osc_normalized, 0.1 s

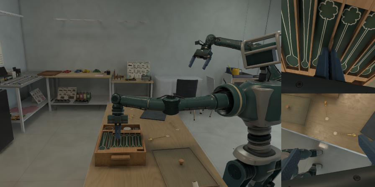R 383 175 1415, -11 53 -84, 98 20 0, 110. L 244 769 1061, -32 10 -94, -31 -95 0, 2. Base. Camera -738 1048 1577, 89 -37 -25, -38 -93 2

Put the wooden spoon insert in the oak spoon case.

[0.000, 0.000, 0.000, 0.000, 0.000, 0.000, -1.00, -0.002, -0.001, -0.015, 0.000, 0.000, 0.000, 1.00, 0.000, 0.000, 0.000]
